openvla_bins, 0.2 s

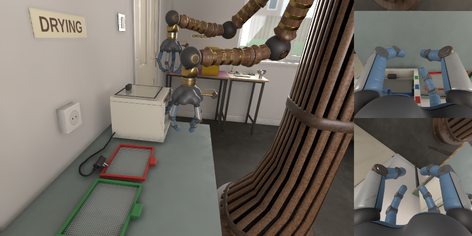R -41 -292 1203, -6 92 38, -24 36 -90, 60, tips 0 -39 179, 40 0 179, 0 40 179, -40 0 179. L 36 31 860, -6 92 39, 63 33 -70, 160, tips 0 40 179, 40 0 179, 0 -140 161, -40 0 179. Base. Camera 450, 6 -92 -39

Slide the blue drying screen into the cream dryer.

128 128 128 128 128 128 78 128 128 128 128 128 128 128 128 128 128 128 128 128 128 128 128 128 128 207 128 128 128 128 128 128 128 128 128 128 128 128 128 128 128
